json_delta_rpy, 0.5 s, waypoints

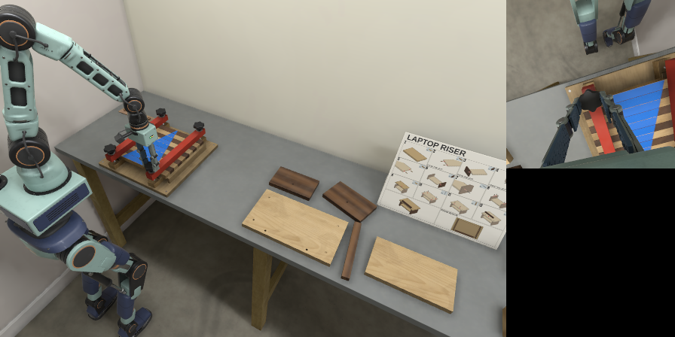R 305 -195 127, 0 0 -100, 4 100 0, 42. Base. Camera -328 -990 991, 64 35 -68, 49 -87 2

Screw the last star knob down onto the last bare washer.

{"arm": {"position": {"x": -0.8, "y": -0.7, "z": 0.3}, "rotation": {"roll": -0.2, "pitch": 0.4, "yaw": 0.2}, "grip": 0.41}, "base": {"forward": 0.4, "left": -0.1, "turn_left": 0.0}}
